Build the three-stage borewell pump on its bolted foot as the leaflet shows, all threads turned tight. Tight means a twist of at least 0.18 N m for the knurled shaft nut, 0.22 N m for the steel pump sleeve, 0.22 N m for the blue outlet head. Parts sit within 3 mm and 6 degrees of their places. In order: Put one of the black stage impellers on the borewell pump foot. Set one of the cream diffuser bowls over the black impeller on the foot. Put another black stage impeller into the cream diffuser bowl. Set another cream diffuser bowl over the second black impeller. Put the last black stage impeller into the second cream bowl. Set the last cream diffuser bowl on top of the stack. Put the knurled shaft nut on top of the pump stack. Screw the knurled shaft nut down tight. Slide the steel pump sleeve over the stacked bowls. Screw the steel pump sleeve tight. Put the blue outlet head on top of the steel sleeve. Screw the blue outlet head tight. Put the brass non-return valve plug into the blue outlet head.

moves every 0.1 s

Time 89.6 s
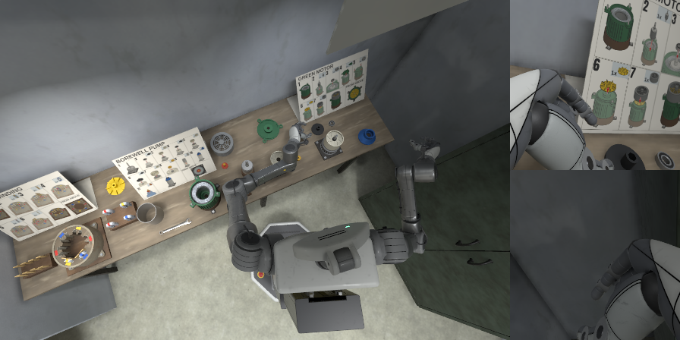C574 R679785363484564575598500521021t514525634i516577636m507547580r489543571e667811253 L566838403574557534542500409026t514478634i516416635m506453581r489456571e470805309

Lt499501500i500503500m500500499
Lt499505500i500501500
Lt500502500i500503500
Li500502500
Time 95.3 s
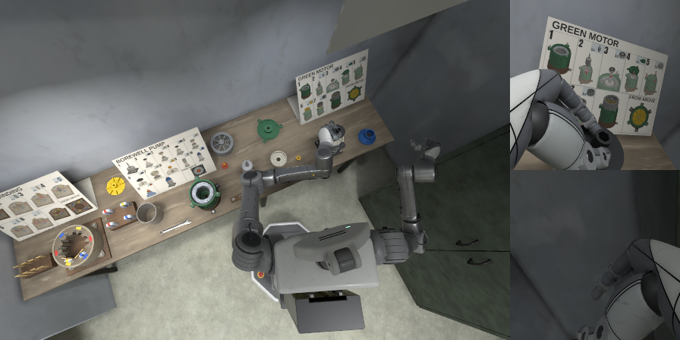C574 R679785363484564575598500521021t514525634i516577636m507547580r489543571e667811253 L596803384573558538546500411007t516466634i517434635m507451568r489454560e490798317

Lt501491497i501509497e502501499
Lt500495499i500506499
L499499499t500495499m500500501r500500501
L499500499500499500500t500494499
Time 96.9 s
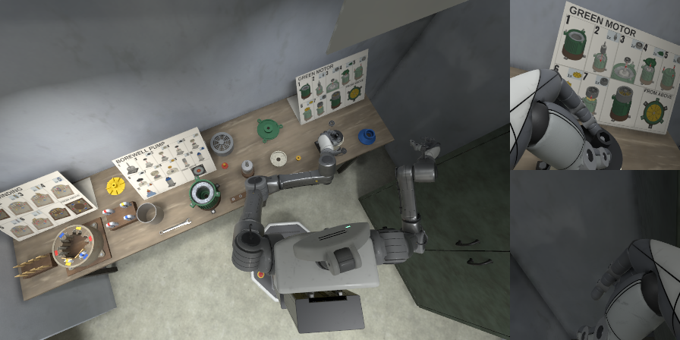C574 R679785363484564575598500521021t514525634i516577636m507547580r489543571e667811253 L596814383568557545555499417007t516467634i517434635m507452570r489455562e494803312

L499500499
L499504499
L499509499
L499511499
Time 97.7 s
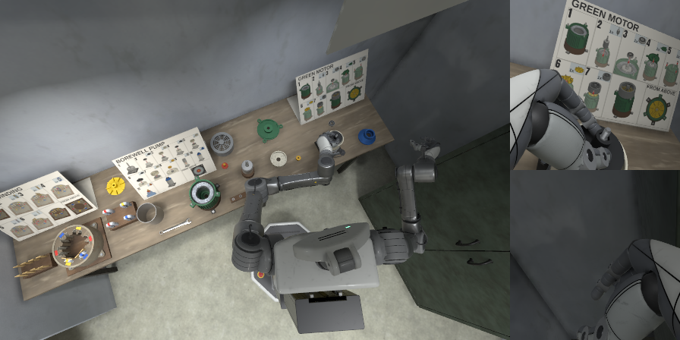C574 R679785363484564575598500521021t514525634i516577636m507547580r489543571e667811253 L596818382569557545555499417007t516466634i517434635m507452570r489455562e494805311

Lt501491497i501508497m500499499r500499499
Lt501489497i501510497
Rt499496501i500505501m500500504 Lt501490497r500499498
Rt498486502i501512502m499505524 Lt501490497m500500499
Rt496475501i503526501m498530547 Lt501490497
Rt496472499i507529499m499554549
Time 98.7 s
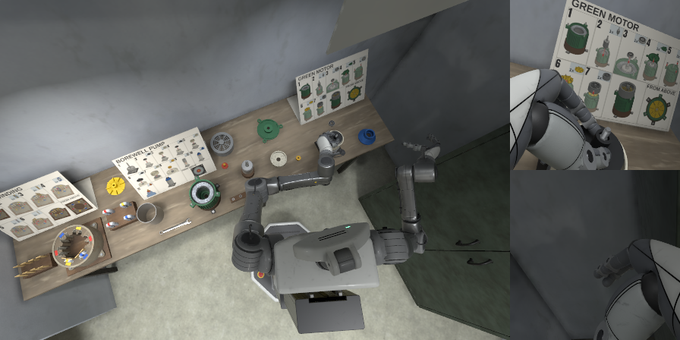C574 R679785363484564575598500521103t509491633i525612635m506609635r489543571e667811253 L596818382569557545555499417007t516466634i517434635m507452568r489453560e494805311

hold
R499498499m500501500 Lt500492498i501508498
R498497500 Lt500497499i500503499
R490499506500498500500 Lt500501500i500499500
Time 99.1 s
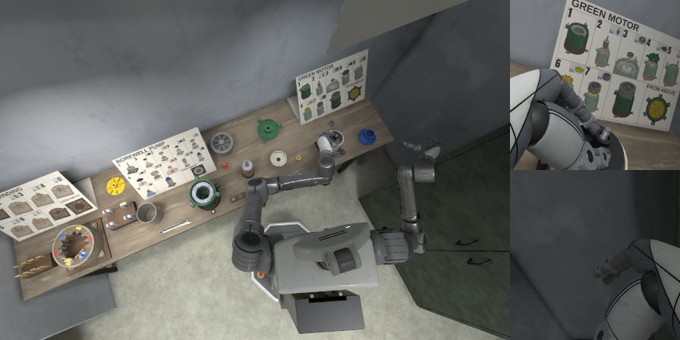C574 R679784363484564575598500521103t509490633i525611635m507612636r489543571e667811254 L596818382569557545555499417007t516466634i517434635m507452568r489453560e494805311

R479503513500496500500
R467505522501494500500 Lt500501500i500499500
R457505530501492500500e488505527 L498500499t500502500i500499500
R450505534501491500500e487504532 L491494494t500504500i500497500e493499502
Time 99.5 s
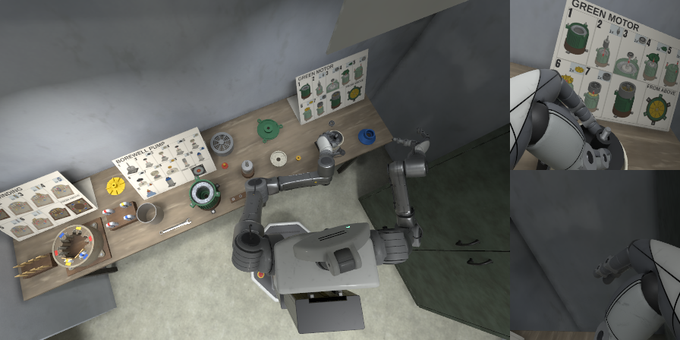C574 R667786372478564574596500528103t509490633i525611635m507612636r489543571e664813261 L596818382569557545555499417009t516468634i517432635m507452568r489453560e494805311

R448505535501490500500e485504532 L483487489t499508500i500492500m500500502r500501503e485500502
R446505532501490501500e482505530 L476479485t499508500i500492500m500503505r500501506e479500501
R444506528501490501500e479505528 L472473485t499505500m500501507e477499501
R442506522501490501500e478506524 L468465488t500501500m500500507r500501506e474495504
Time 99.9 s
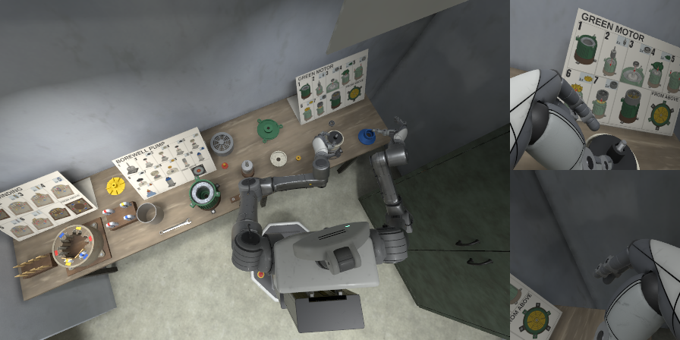C574 R645789387468563571591500541103t509490633i525611635m507612636r489543571e656814274 L587811378568557545555499417020t514476634i517424635m507454573r489455565e486805311

R441507518501490501500e477506521 L464458492500501500500m500499507r500501505e472491507
R440507513502490501500e476507517 L461452496r500502504e470487510
R439508509501490501500e476507514 L459450497r500501503e471484511
R438508502501490501500e475508510 L459448497500501501500e471481511
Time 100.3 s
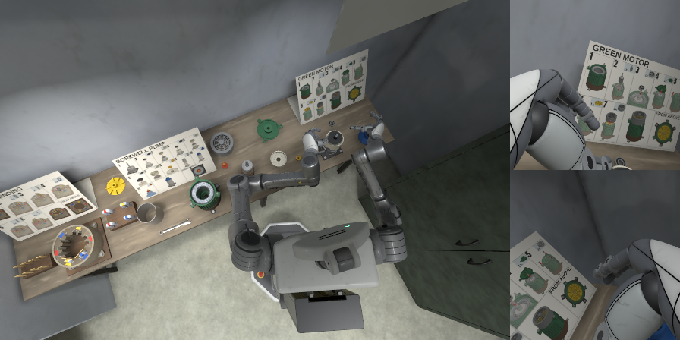C574 R620793393458562567585500553103t509490633i525611635m507613636r489543571e647817282 L572793376569557544555499416021t514475634i517423635m507453579r489456570e474801314

R439507495501490501500e476508506 L459449497e471479511
R440507488501490501500e477510501 L459448497500501501500e471477511
R441508483501490501500e477510497 L458448497e471476510
R443512478501490501500e479511491 L457450496500501500500e470476508
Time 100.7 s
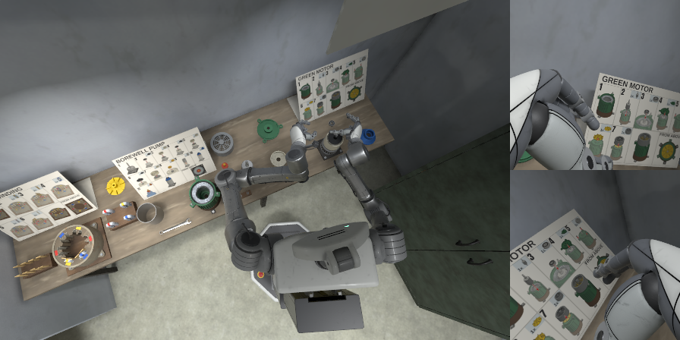C574 R594796390449560561576500565103t509490633i525611635m507612636r489543571e636821283 L555772375569558543554500416021t514475634i517423635m507453580r489456571e462792318

R447517474501490501500e482512485 L456453496500501500500e469475505
R452523471501489501500e486513478 L454456496500501501500e466475502
R457528469500489501500e489512472 L452458495e465476499
R461534467500490501500e493511466 L450462494500500501500e463477493
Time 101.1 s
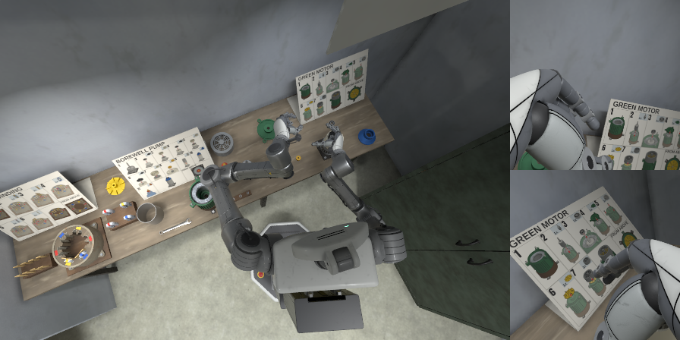C574 R573806379440559553566500575103t509490633i525611635m507612636r489543571e630827274 L536754374569558542552500415021t514475634i517423635m507453580r489456571e448782319

R464538466501490501500e496510462 L449465494500500501500e461478489
R466541465501490501500e498508461 L446469494499500501500e459480484
R467541465500490501500e498506462 L444471493e458482478
R468539467500490502500e498504466 L445476490500501501500
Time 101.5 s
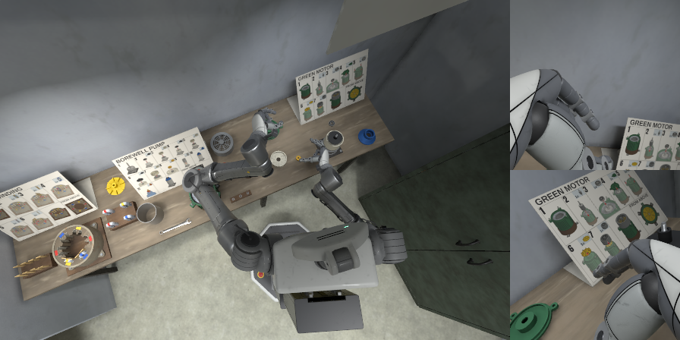C574 R558822364433559545556499583103t509490633i525611635m507612636r489543571e628830258 L513741372569559542552499415021t514475634i517423635m507453580r489456571e431773313

R471536470500491502500e497503471 L445481487500503502500
R478528476500493501500e498502479 L446489483499505502500
R486518483500495501500e498501487 L448495479499506501500
R493509491e500500495 L450503474500508501500e468511444
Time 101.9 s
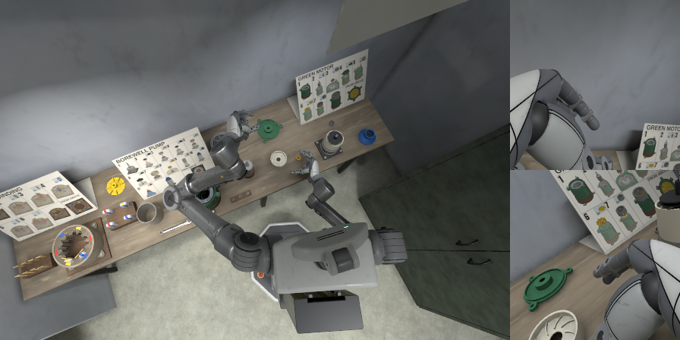C574 R547834354428558538547500588103t509490633i525611635m507613636r489543571e626831248 L491736366570561537547499412021t514475634i517423635m507453580r489456571e413771296

L453509471500510501500e475517440
L458517470500511501500e482521439
L463523471499510502500e489523444
L471529477499509502500
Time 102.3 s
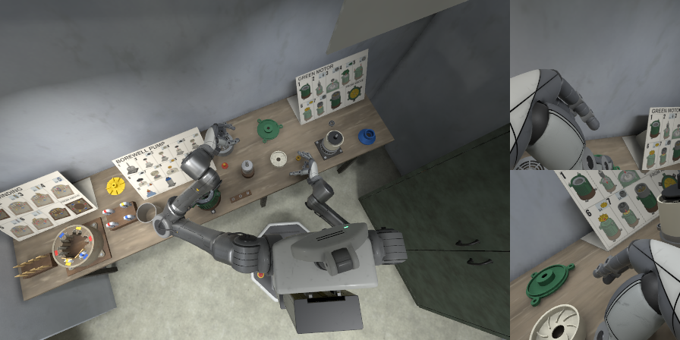C574 R547835354427557538546500589103t509490633i525611635m507613636r489543571e626831247 L472743354574562526533500406021t514475634i517423635m507453580r489456571e405779271

L481532485499507501500
L494538495499505501500
L504543503
L514548511500500501500
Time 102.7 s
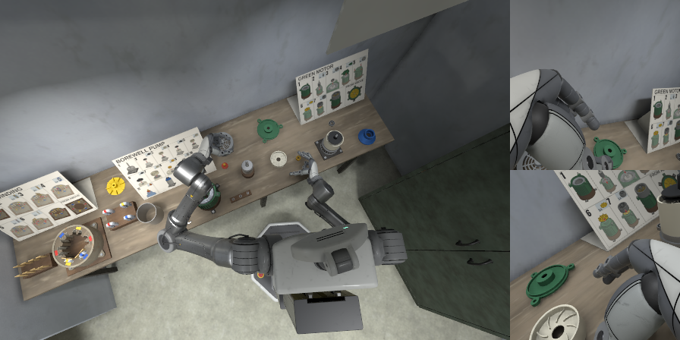C574 R547835354427557538546500589103t509490633i525611635m507612636r489543571e626831248 L468758351575563520526500403021t514475634i517423635m507453580r489456571e408790259

L521550517500498501500e527536500
L525548519500497501500
L524545518500496501500
L519535513
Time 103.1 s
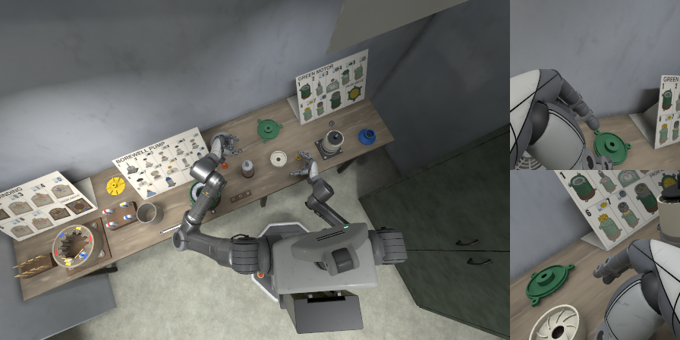C574 R547835354427557538546500589103t509490633i525611635m507613636r489543571e626831248 L476779358574564522529500404021t514475634i517423635m507453580r489456571e419804259

L514523509500498500500
L508511504
hold
hold
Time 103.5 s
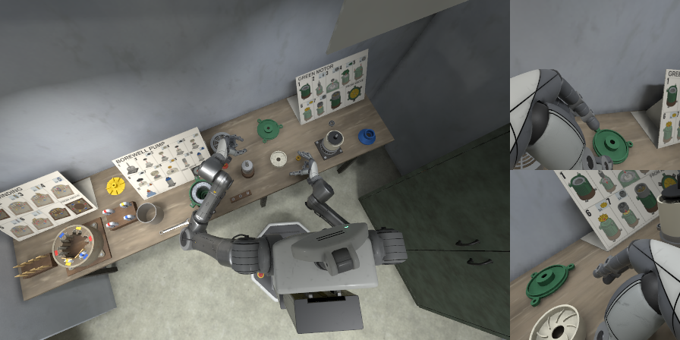C574 R547835354427557538546500589103t509490633i525611635m507613636r489543571e626831247 L480785361573564523530500405021t514475634i517423635m507453580r489456571e424808259

hold
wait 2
R503500500 L502498500
hold
hold
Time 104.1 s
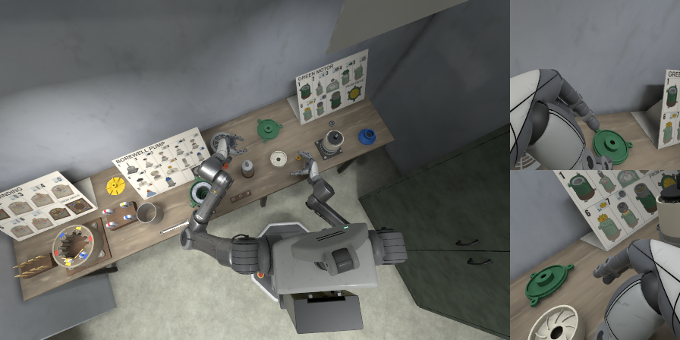C574 R547835354427557538546500589103t509490633i525611635m507613636r489543571e627831248 L480785361573564523531500405021t514475634i517423635m507453580r489456571e424808259

L502499499
hold
R500500499
R494505502
R486511507
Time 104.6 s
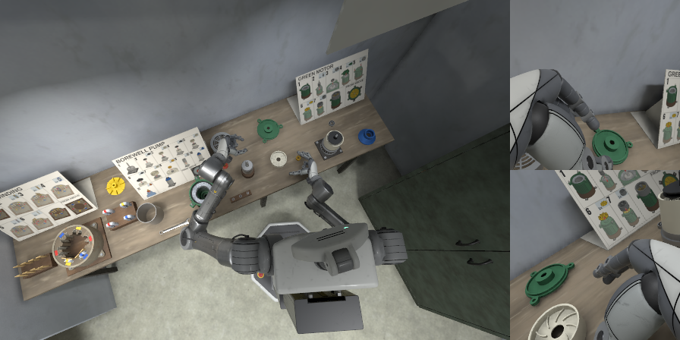C574 R546837355427557538546500589103t509490633i525611635m507613636r489543571e626831248 L480785361573564523531500405021t514475634i517423635m507453580r489456571e424808259

R479516510501500500500e482503511
R475519512e487501519
R474520512e489500523
R476519512e492499527
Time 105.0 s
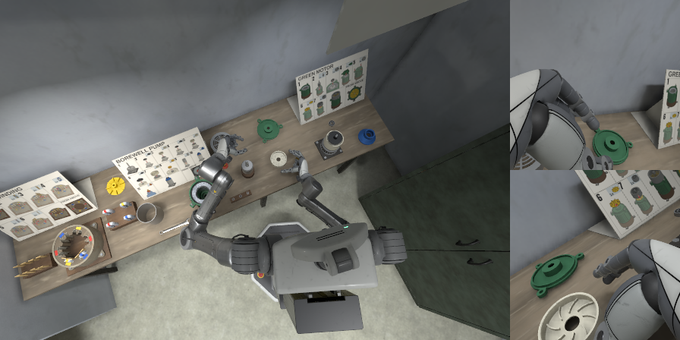C574 R535845360427557538546500589103t509490633i525611635m507612636r489543571e620832254 L480785361573564523531500405021t514475634i517423635m507453580r489456571e424808259

R480516510e497498527
R486511508e500497524
R490508505e498498517
R491507504
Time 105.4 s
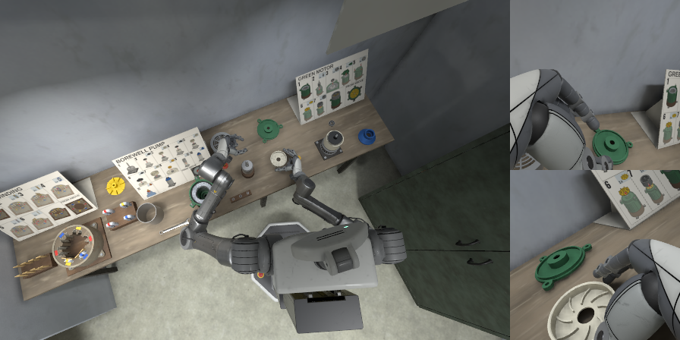C574 R529850364427557538546500589103t509490633i525611635m507612636r489543571e618831263 L480785361573564523531500405021t514475634i517423635m507453580r489456571e424808259

R494505502
hold
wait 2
Rt501506501i500498500m500497500
Rt501508501i500496500m500495500
